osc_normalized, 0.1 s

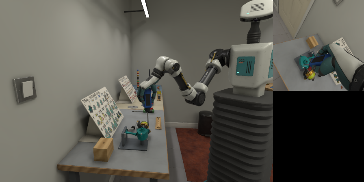R 565 -284 1064, -4 -6 -100, 95 -30 -2, 35, tips 19 22 124, 21 72 125, 3 71 125, -12 69 122, -28 69 109. Base. Camera 1112 338 1300, -59 -78 -21, -79 61 -2

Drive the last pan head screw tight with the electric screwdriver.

[0.062, 0.019, 0.001, -0.018, 0.005, -0.102, 0.60, 0.000, 0.000, 0.000, 0.000, 0.000, 0.000, 0.000, 0.000, 0.000, 0.000, 0.000, 0.000, 0.000, 0.000, 0.000, 0.000, 0.000, 0.000]
